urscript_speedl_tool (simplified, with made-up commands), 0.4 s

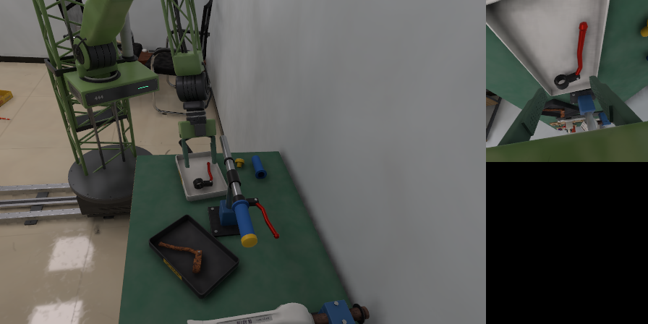R -64 623 743, 18 87 -47, 93 0 36, 79. Camera 694, 8 63 77, 99 -12 0

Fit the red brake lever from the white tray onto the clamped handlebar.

speedl(in_tool([-0.032, -0.003, 0.135, 0.01, 0.00, 0.01]), a=5)
rq_move(61)
